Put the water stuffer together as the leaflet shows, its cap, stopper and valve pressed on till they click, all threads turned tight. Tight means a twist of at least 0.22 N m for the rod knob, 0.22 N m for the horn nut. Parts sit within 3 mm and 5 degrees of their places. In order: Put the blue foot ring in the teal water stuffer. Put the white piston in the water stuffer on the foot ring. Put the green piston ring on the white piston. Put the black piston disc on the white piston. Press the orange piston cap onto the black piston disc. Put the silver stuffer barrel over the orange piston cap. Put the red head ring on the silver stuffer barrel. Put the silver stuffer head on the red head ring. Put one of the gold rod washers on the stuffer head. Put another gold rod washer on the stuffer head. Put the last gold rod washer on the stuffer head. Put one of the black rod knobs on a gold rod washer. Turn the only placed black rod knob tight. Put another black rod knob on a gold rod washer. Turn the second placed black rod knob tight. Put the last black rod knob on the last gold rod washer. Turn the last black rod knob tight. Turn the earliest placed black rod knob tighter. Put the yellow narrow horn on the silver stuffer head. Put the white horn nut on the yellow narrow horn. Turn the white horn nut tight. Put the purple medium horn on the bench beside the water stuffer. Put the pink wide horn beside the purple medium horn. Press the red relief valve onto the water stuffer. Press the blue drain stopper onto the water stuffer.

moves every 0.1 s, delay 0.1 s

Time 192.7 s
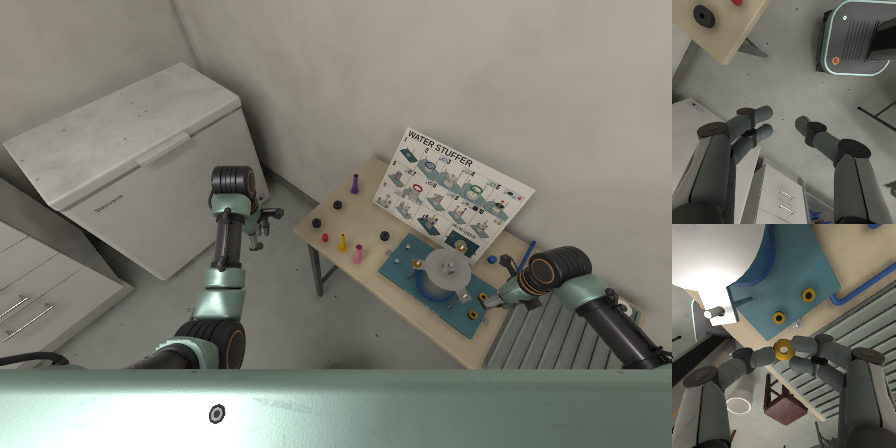C557 R598671302500600499598500521013t500483630i512515631m488512630e613603226 L446662344500600500500500400024t500521645i512480646m488480647e445621266 E500557

R470484504500509500500
R476489502500507500500
R484496501500504500500
R493505500500502500500
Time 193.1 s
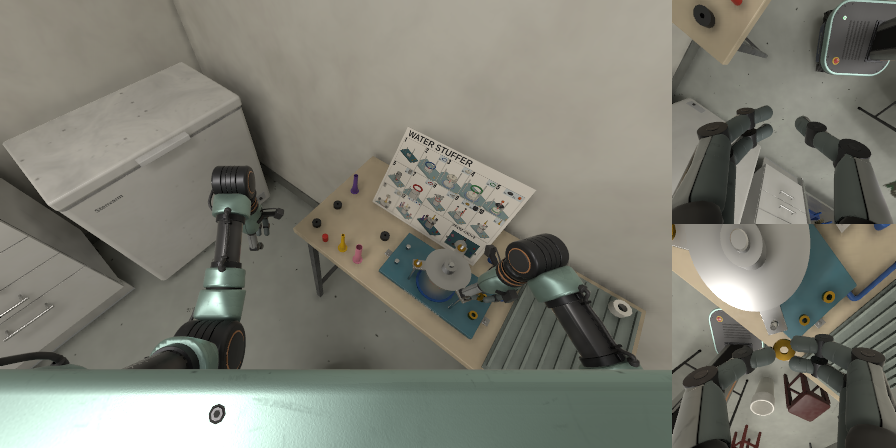C557 R586665304500600499600500509013t500483630i512515631m488512630e603612227 L446662344500600500500500400024t500521645i512480646m488480647e446621266 E500557

R498509499
R499507499
R500504499
R500502499
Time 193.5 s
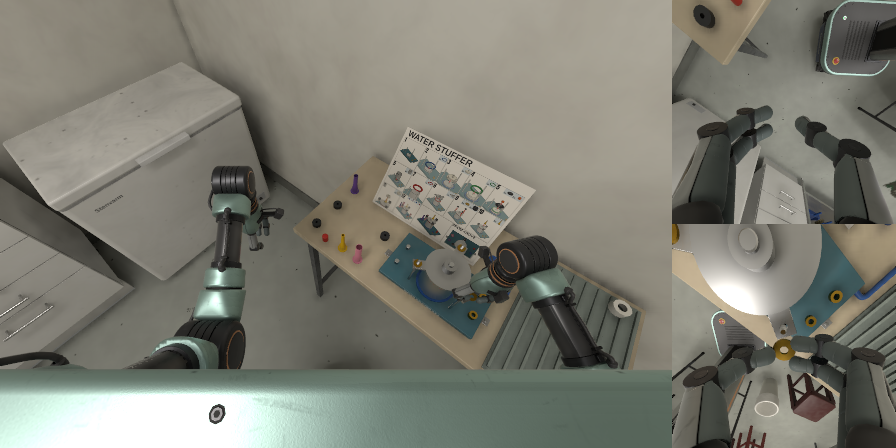C557 R585669304500600499600500508013t500483630i512515631m488512630e601613227 L446662344500600500500500400024t500521645i512480646m488480647e446621266 E500557

hold
R499500499
hold
hold
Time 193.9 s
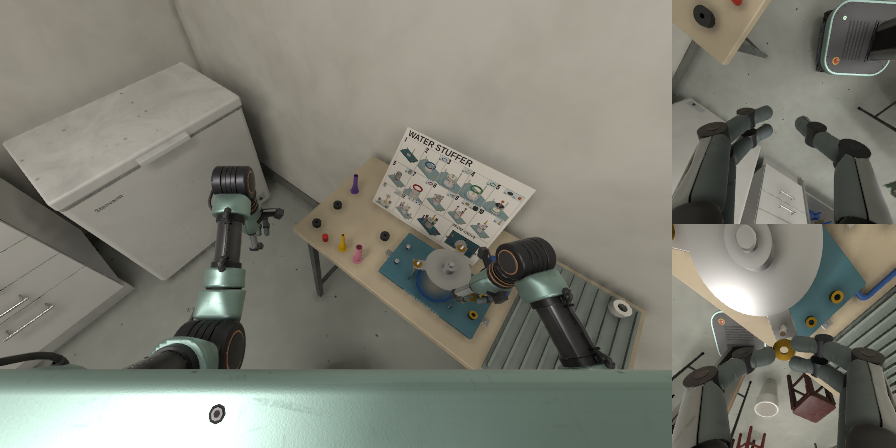C557 R585669304500600499600500508013t500483630i512515631m488512630e600614227 L446662344500600500500500400024t500521645i512480646m488480647e446621266 E500557

hold
R500499500501500501500
R499500502502500502500
R499501503503500503500
R499501504503500503500
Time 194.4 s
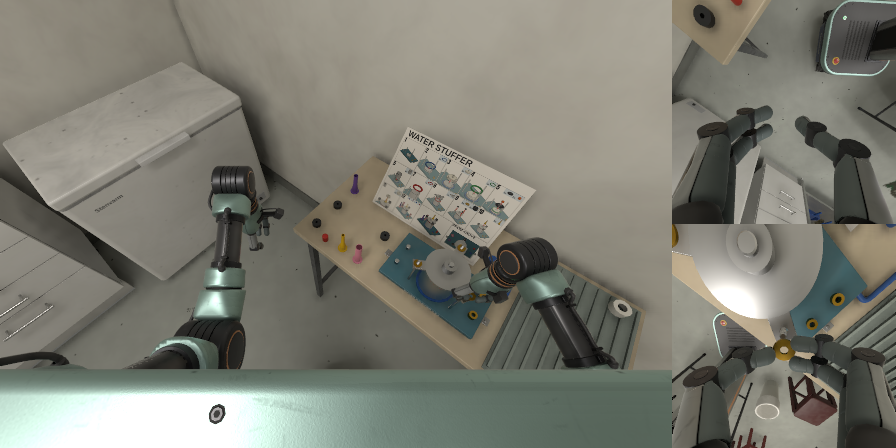C557 R585670305498600501600502508013t500483630i512515631m488512630e601613226 L446662344500600500500500400024t500521645i512480646m488480647e446621266 E500557

R499501504503500503500
R499501503503500503500
R499503501
R499504500
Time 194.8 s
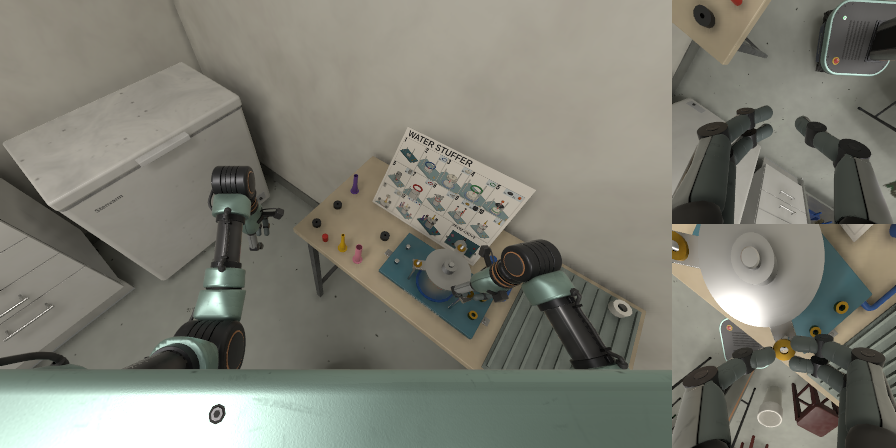C557 R585671307493600505599506508013t500483630i512515631m488512630e604611226 L446662344500600500500500400024t500521645i512480646m488480647e445621266 E500557

R499504499
R499505499
R499505499
R500504499
